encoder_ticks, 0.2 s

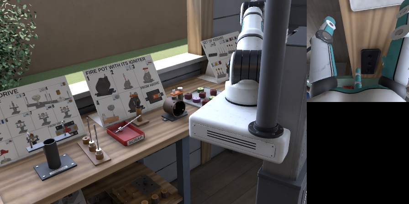R joints 71 63 44 0 73 0, 300 -692 172, 0 0 -100, 33 -94 0, 158, tips 0 -89 147, 111 -35 131, 51 69 148, -50 70 148, -104 -33 137. Torso joints 731. Base. Camera -249 884 665, 58 -71 -40, -79 -61 -7
2855,2761,2552,2050,2877,2047,158,0,-89,147,111,-35,131,51,69,148,-50,70,148,-104,-33,137,731,0,0,2048

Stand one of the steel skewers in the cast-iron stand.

2850,2735,2596,2049,2850,2049,158,0,-86,147,114,-36,128,51,70,147,-51,70,147,-113,-37,129,731,0,0,2048
